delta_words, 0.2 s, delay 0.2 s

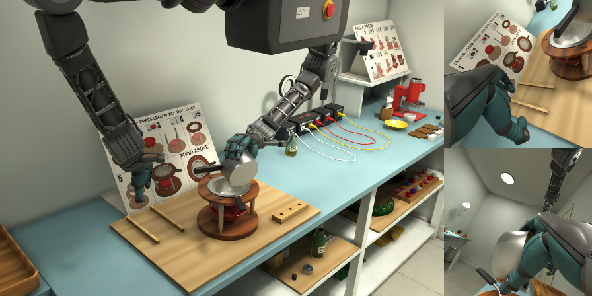R 63 527 1055, -27 53 -80, -32 -84 -44, 92, tips 15 -11 123, 21 96 125, 4 97 126, -12 97 122. L -193 568 960, 0 100 0, -3 0 -100, 34, tips 15 -13 109, 15 -80 110, 6 -43 74, -10 -40 66. Base. Camera 1538, 1 41 91, 100 -2 0

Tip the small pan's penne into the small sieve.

R left 5 down 2 away 8 tipnear 11 tipright 6 close 15t501534504i499476500m500479498r500495501 L right 0t500500500i500500500m500500500r500499499
